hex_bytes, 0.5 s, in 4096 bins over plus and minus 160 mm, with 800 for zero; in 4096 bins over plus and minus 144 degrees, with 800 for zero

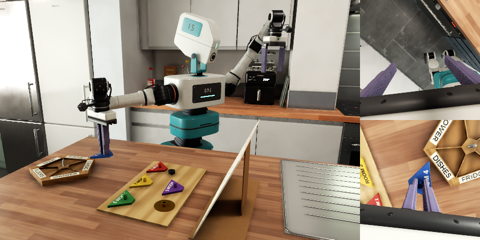R -301 398 1040, 1 100 0, -75 1 66, 14. L 477 112 1458, 0 100 0, -81 0 -59, 128. Base. Camera 488, 0 25 97, 100 0 0

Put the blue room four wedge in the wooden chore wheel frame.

BDDD7B8248037FF81FFF8800800800800800800000800800800
